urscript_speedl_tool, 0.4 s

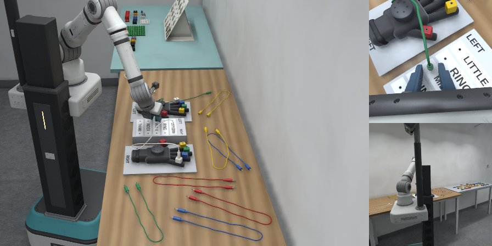R -117 989 1718, 22 82 53, 91 2 -41, 28. Base. Camera 1051, 1 51 86, 100 -1 0

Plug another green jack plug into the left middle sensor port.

speedl(in_tool([0.000, 0.001, -0.048, 0.00, 0.01, 0.00]), a=5)
rq_move(189)
set_base([0.000, 0.000, 0.000])
